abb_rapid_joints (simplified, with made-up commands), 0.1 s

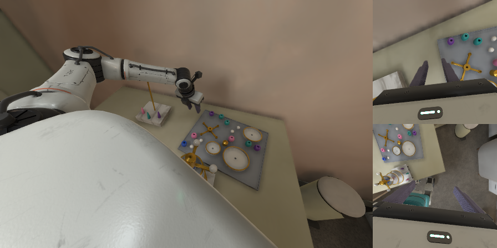R joints 157 38 -115 101 -37 102 -123, 325 -181 474, 0 0 -100, 0 -100 0, 128. L joints 82 68 -98 102 64 -59 53, 537 397 89, 41 8 -91, 19 -98 0, 45. Torso joints 359. Base. Head 45 49. Camera 126 55 565, 47 46 -75, 70 -71 0
T_ROB_R: MoveAbsJ [157.1,38.1,-114.7,101.2,-37.2,101.9,-123.0], v10, fine, tool0;
T_ROB_R: g_MoveTo 128.0;
T_ROB_L: MoveAbsJ [82.2,68.5,-98.4,101.6,63.6,-59.1,52.8], v10, fine, tool0;
T_ROB_L: g_MoveTo 45.4;
Set_torso [359.0];
Set_base [0.0,0.0,0.0];
Set_head [44.7,48.7];

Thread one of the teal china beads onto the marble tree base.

T_ROB_R: MoveAbsJ [157.1,38.1,-114.7,100.9,-37.1,102.1,-123.1], v20, fine, tool0;
T_ROB_L: MoveAbsJ [82.6,59.0,-98.9,94.5,63.4,-59.6,56.5], v400, fine, tool0;
Set_torso [357.6];
Set_base [0.1,0.0,0.0];
